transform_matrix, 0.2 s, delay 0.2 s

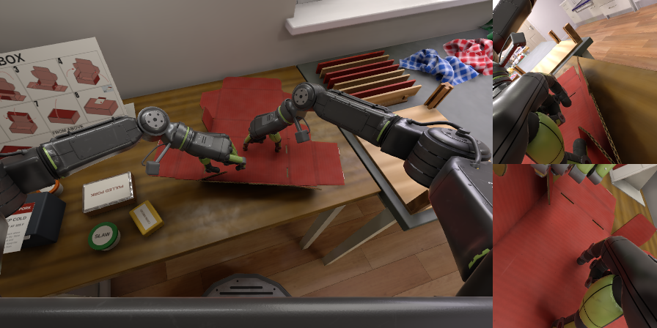R 527 -47 816, 1 -1 -100, 5 100 -1, 56, tips 14 -1 125, 14 97 125, 6 44 73, -9 40 64, -21 40 58. L 419 45 862, -3 -35 -94, 11 93 -35, 29, tips 16 -16 107, 16 -77 108, 6 -44 74, -10 -41 66, -21 -39 60. Base. Head 0 57. Camera 91 0 1408, 54 0 -84, 0 -100 0
right matrix: -0.999 0.048 0.006 0.527 0.047 0.999 -0.006 -0.047 -0.006 -0.006 -1.000 0.816; gripper: 0.056; thumb: 0.014 -0.001 0.125; index: 0.014 0.097 0.125; middle: 0.006 0.044 0.073; ring: -0.009 0.040 0.064; little: -0.021 0.040 0.058
left matrix: -0.994 0.108 -0.035 0.419 0.113 0.930 -0.350 0.045 -0.005 -0.352 -0.936 0.862; gripper: 0.029; thumb: 0.016 -0.016 0.107; index: 0.016 -0.077 0.108; middle: 0.006 -0.044 0.074; ring: -0.010 -0.041 0.066; little: -0.021 -0.039 0.060
base: 0.000 0.000 0.000
head: -0.002 0.999

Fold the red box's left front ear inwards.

right matrix: -0.999 0.043 -0.005 0.523 0.043 0.999 -0.032 -0.051 0.004 -0.032 -0.999 0.802; gripper: 0.055; thumb: 0.015 0.000 0.124; index: 0.015 0.095 0.125
left matrix: -0.998 0.052 -0.022 0.454 0.056 0.930 -0.362 0.094 0.002 -0.363 -0.932 0.871; index: 0.016 -0.078 0.108; middle: 0.006 -0.044 0.075; little: -0.021 -0.040 0.060
